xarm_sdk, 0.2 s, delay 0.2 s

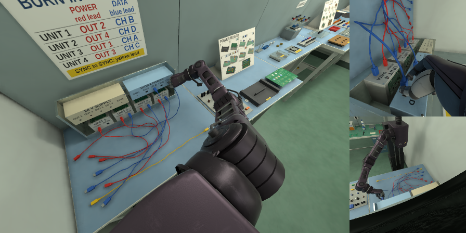R 524 -448 1030, 72 -5 -69, 7 100 1, 4, tips 12 28 105, 13 52 105, 5 38 53, -9 35 47, -18 35 43. Base. Head -45 55. Camera 102 -55 1525, 41 -40 -82, -71 -71 0
arm.set_servo_cartesian([524.1, -448.3, 1030.1, 179.5, 46.6, 175.6])
arm.set_gripper_position(41)
arm.move_thumb(12.2, 28.4, 104.5)
arm.move_index(12.9, 51.8, 105.0)
arm.move_middle(5.2, 37.8, 52.9)
arm.move_ring(-8.8, 35.1, 47.3)
arm.move_little(-18.3, 34.8, 42.7)
base.move(0.0, 0.0, 0.0)
head.move(-44.9, 55.1)

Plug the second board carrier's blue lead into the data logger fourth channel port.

arm.set_servo_cartesian([530.1, -449.1, 1030.7, 179.8, 47.0, 173.5])
arm.set_gripper_position(0)
arm.move_thumb(15.2, 44.3, 98.5)
arm.move_index(14.9, 38.6, 100.1)
arm.move_middle(5.2, 37.9, 52.9)
arm.move_ring(-8.8, 36.1, 46.3)
arm.move_little(-17.8, 34.4, 42.8)
base.move(0.2, 0.0, 0.0)
head.move(-44.8, 55.0)
